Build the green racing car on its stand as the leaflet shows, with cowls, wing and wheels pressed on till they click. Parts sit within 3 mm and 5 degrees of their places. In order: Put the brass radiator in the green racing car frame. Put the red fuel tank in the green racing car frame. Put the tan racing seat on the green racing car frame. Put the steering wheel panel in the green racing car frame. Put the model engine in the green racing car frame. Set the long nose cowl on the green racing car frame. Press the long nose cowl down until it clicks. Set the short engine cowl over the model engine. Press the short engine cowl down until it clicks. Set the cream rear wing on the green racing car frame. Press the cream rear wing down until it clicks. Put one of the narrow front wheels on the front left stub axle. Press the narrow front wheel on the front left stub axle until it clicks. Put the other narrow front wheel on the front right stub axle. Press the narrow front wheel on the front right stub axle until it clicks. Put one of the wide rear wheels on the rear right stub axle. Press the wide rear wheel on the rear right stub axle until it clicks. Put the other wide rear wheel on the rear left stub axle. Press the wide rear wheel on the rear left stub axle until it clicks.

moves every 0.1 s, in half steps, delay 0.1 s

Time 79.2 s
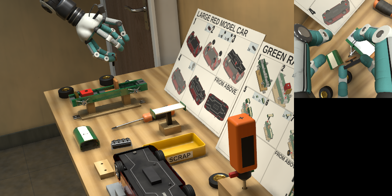C522 R466610631571570495430571493066t500459646i539487646m524533647r476533646l461488646e380495573

hold
hold
B500499500
B500497500
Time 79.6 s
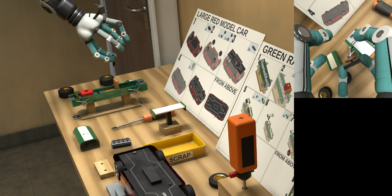C522 R466610630571570495430571493066t500459646i539487646m524533647r476533647l461488646e380495573

Rm494499499 B500495500
B500494500
B500493500
B500492500
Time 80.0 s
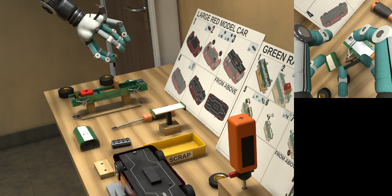C522 R467610628571570495430571493066t500459646i539487646m524533647r475533647l461488646e380495571

B500491500
Rr507499499 B501490500
B501490500
B500490500
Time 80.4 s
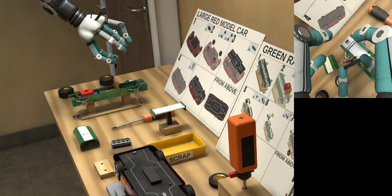C522 R468610624571570495430571493066t500459646i539487646m524533647r476533647l461488646e382495567

B500490500
B500491500
B500492500
Rm495499499 B500492500
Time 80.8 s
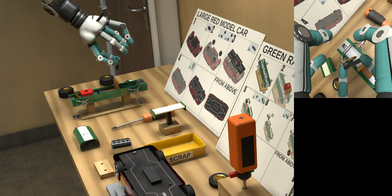C522 R470610620571570495430571493066t500459646i539487646m524533647r476533647l461488646e383495563

B500493500
B500495500
B500497500
hold
